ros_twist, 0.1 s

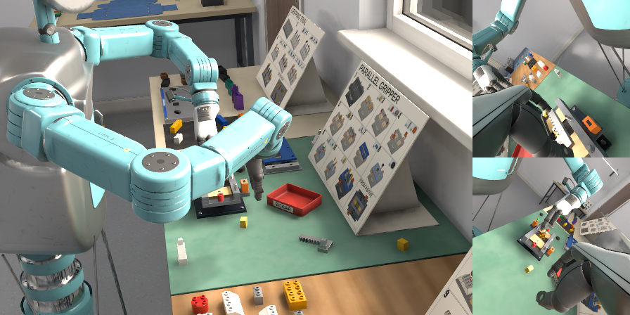R 489 -161 133, 0 0 -100, 1 100 0, 18, tips 15 24 124, 15 70 126, 6 43 74. L 406 47 109, 5 0 -100, 5 100 0, 48, tips 15 -2 125, 15 -87 126, 6 -44 63. Base. Camera 313 -1352 773, 10 90 -42, 99 -14 -6

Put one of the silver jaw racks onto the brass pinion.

right_twist: {linear: {x: 0.000, y: 0.000, z: 0.000}, angular: {x: 0.00, y: 0.00, z: 0.00}}
right_gripper: {position: 0.018}
right_thumb: {thumb_x: 0.000, thumb_y: 0.000, thumb_z: 0.000}
right_index: {index_x: 0.000, index_y: 0.000, index_z: 0.000}
right_middle: {middle_x: 0.000, middle_y: 0.000, middle_z: 0.000}
left_twist: {linear: {x: -0.002, y: 0.001, z: -0.008}, angular: {x: 0.00, y: 0.00, z: 0.00}}
left_gripper: {position: 0.033}
left_thumb: {thumb_x: 0.000, thumb_y: 0.000, thumb_z: 0.000}
left_index: {index_x: 0.000, index_y: 0.000, index_z: 0.000}
left_middle: {middle_x: 0.000, middle_y: 0.000, middle_z: 0.000}
cmd_vel: {linear: {x: 0.000, y: 0.000}, angular: {z: 0.00}}
